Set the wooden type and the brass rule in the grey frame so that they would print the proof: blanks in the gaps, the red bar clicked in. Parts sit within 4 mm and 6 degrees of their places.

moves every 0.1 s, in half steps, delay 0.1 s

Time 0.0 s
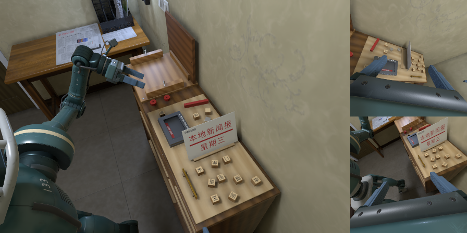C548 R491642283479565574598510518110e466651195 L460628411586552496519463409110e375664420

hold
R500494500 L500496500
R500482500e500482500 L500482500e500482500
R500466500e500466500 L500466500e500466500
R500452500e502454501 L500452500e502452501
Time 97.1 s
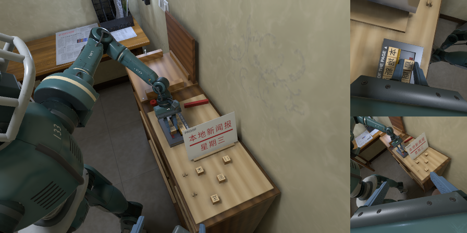C548 R489619283503565576599510487110e438629207 L481701410516591462408500462025e415609455

L498508506
L499508504
L499510502
hold
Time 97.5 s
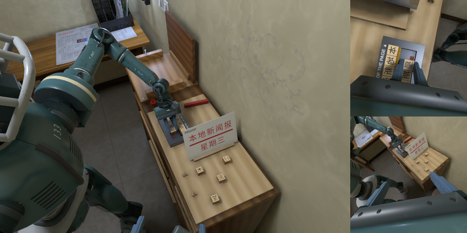C548 R489619283503565576599510487110e438629207 L481704411516591462408501462025e416610455

hold
hold
L500502500500500500510
L500502500500500500505
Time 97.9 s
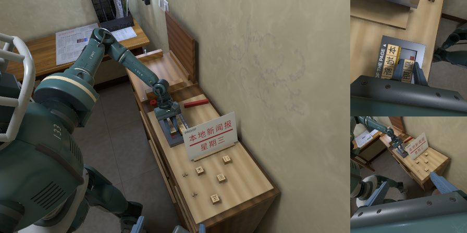C548 R489619283503565576599510487110e438629207 L481704411516591462408501462026e416610455

hold
hold
L500494500
L500486500
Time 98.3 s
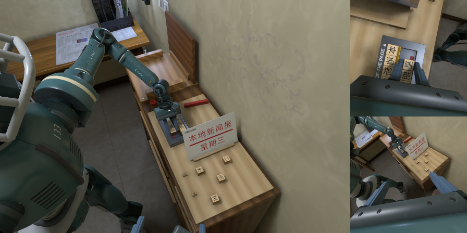C548 R489619283503565576599510487110e438629207 L481705411516591462408501462030e417610455

L504470501
L510456503
L535456507509502495507
L575472515523504487500
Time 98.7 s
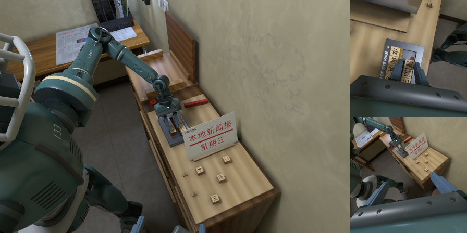C548 R489619283503565576599510487110e438629207 L482698412517591463408501462030e414608455

L607490519536508480500
L624500523544514476500
L628506523537520478500
L629510519519524485500e588540474
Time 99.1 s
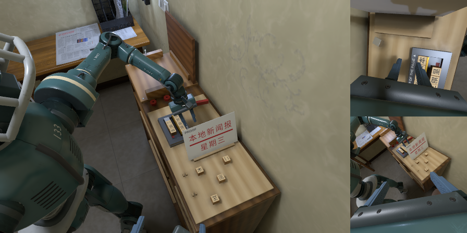C548 R489619283503565576599510487110e438629207 L504695416528595485407523473037e424614454

L619516513499526494500
L605520508480528503500
L583524504470528507500
L554522499468522506500
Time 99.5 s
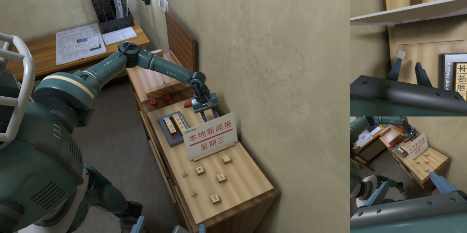C548 R489619283503565576599510487110e438629207 L528699419526593475404524489037e442622447

L529518495476514504500
L511510499489506501500
hold
L500500500
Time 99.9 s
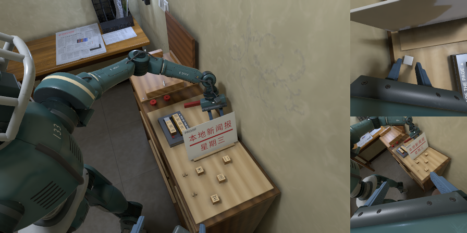C548 R489619283503565576599510487110e438629207 L534702418521589460402521495037e451628441

hold
hold
L500508497
L502514494
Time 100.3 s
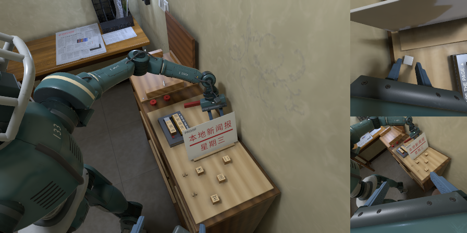C548 R489619283503565576599510487110e438629207 L534702418521589461402521495037e451628441

L504522488500502500500
L505526486
L505524491
L502516494
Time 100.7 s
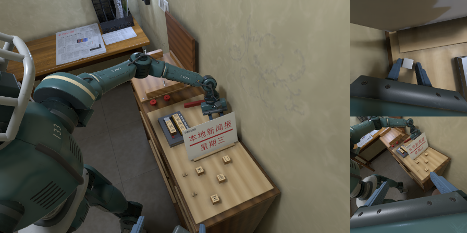C548 R489619283503565576599510487110e438629207 L534707416521589461402521496037e453630439

L495506496501500506500
L487500500500502510500
L479496501500502513500
L472498501499504517500
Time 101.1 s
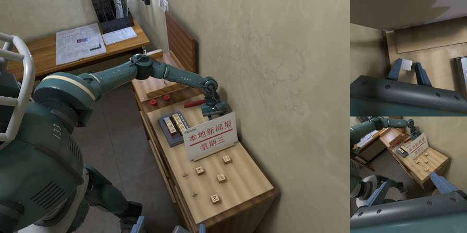C548 R489619283503565576599510487110e438629207 L533708415517590460401517497037e454631438

L472496501501504518500
L474496500501504518500
L480496500500502513500
L484498501500502510500
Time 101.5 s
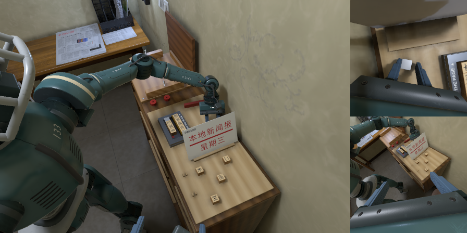C548 R489619283503565576599510487110e438629207 L527707415504592460400504499037e455631438

hold
hold
hold
L500500500500500500463
hold
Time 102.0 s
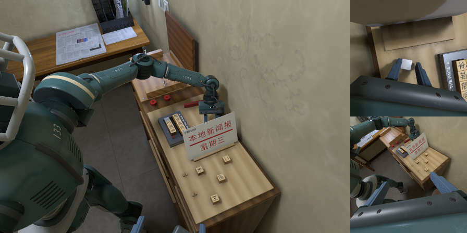C548 R489619283503565576599510487110e438629207 L526707415501592460400501500037e455630437

hold
hold
hold
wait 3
L500494500
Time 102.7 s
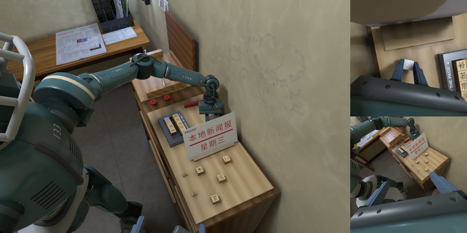C548 R489619283503565576599510487110e438629207 L526707415501592460400501500025e455630437

L502484501
L500466503
L494452501504500498500
L477454497512494491500
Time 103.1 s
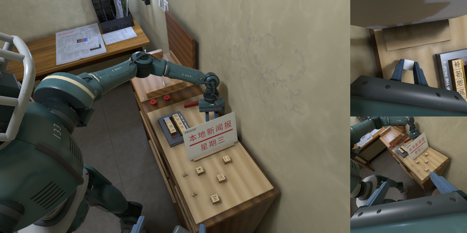C548 R489619283503565576599510487110e438629207 L526702416501592461400501500025e454629438

L456464494521488483500
L438474492526482480500
L426480488530478478500
L416484481526474480500
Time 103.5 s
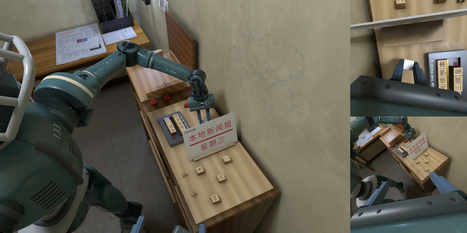C548 R488619283503565576599510487110e438629207 L516695415516596477401514491025e442621448

L405488472511472489500
L398492469492472501500
L396500468473476515500
L406504468461480521500
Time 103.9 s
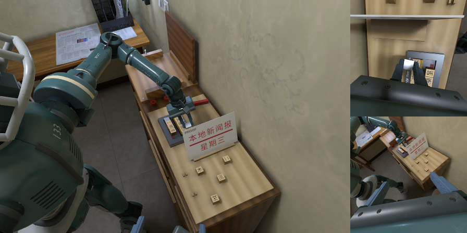C548 R489619283503564576599510487110e438629207 L496693409524596485406520472025e425614454

L434510474463488519500
L462512483470492512500
L486508492484496505500
hold
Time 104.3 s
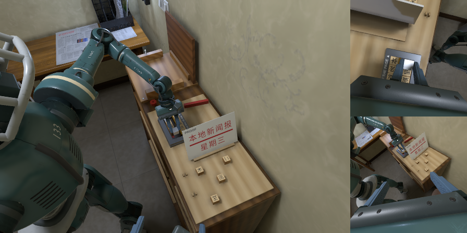C548 R489619283503565576599510487110e438629207 L484695405516592464408502462025e417610455

hold
L500502500
L500510497502500501500
L498518496
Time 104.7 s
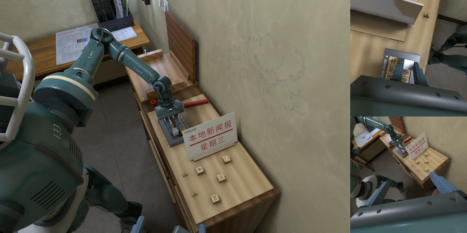C548 R489619283503565576599510487110e438629207 L484695404516592464408501462025e416610455

L498522496
L498522499
L499516504
L498508509
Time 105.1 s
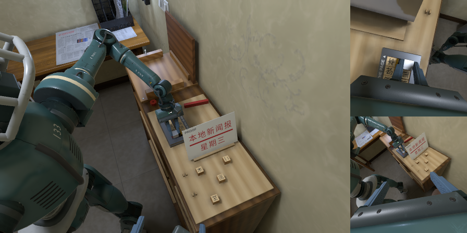C548 R489619283503565576599510487110e438629207 L483700404516592464408501461025e418611455

L497504508
L498504503
L499510502
L499516502
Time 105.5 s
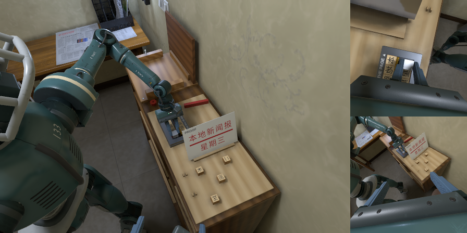C548 R489619283503565576599510487110e438629207 L483701405516592464408501461025e418611455

L500514500
L500508500
L500508500
L500510500
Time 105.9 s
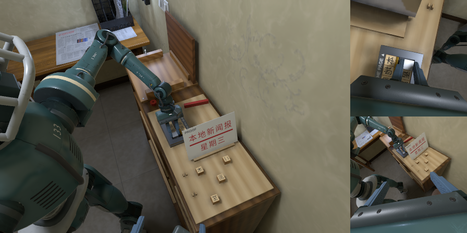C548 R489619283503565576599510487110e438629207 L483703405516592464408501461025e420612455

hold
hold
L500504500500500500510
L500504500500500500505
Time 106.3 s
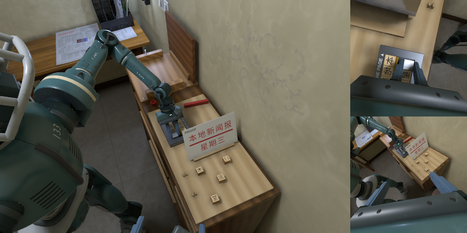C548 R488619283503565576599510487110e438629207 L483704405516592464408501462025e420612455

hold
hold
L503494500
L503486500
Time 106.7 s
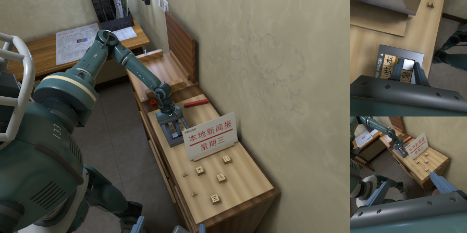C548 R489619283503565576599510487110e438629207 L483705405516592464408501462030e420612455

L503474502
L502458504
L512456524510490500503
L529468560525474497500e482496504
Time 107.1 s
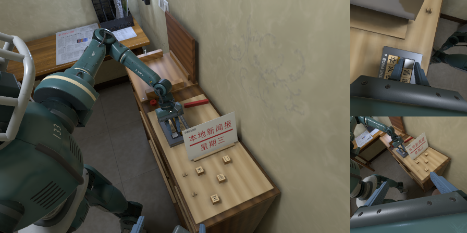C548 R489619283503565576599510487110e438629207 L484698406516592465408501461030e418610455

L546484591538452494500
L555492608543432490500
L554496613537420485500
L556498611523416483500
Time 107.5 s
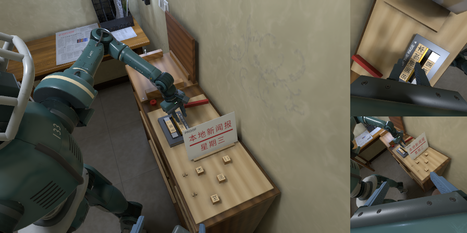C548 R488619283503565576599510487110e438629207 L493695425528596498429519432033e416610455

L552502606503418487500
L550508602482420497500
L545514595470424502500
L541518585467426507500
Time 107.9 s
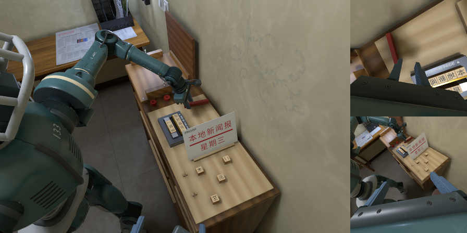C548 R488619283503565576599510487110e437629207 L504695447528595513480519404033e421612455

L533520566471438511500
L521520541480456510500
L508516522490476507500
L501508508495490504500
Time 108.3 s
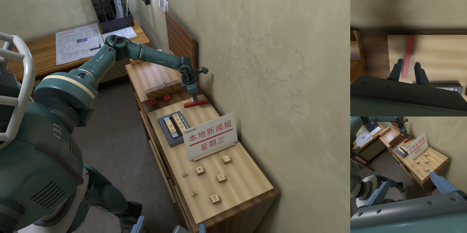C548 R489619283503565576599510487110e437629207 L509699459518598504519501402033e430616453

hold
hold
L502508501
L503516502501500498500
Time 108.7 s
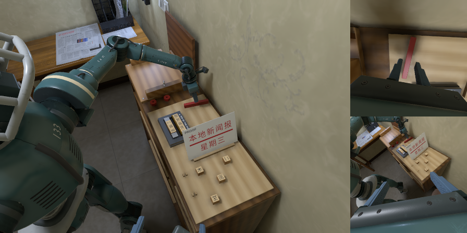C548 R489619283503565576599510487110e437629207 L509700460517598503521499402033e431617452

L504524501
L504528501
L503524500
L503518500
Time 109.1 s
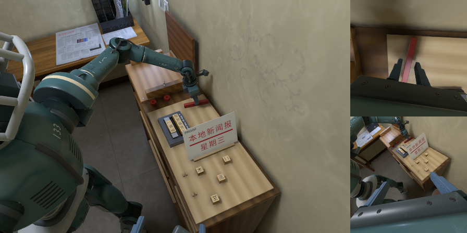C548 R489619283503565576599510487110e437629207 L510705460518598504521500402033e433619451

hold
hold
hold
L500500500500500500467
hold
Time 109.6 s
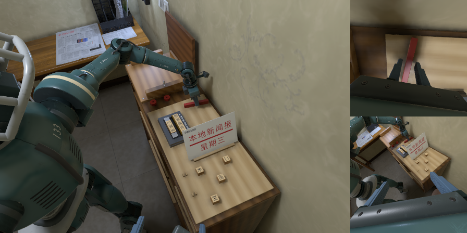C548 R489619283503565576599510487110e438629207 L511707460518598504521500402033e434620451

hold
hold
hold
hold
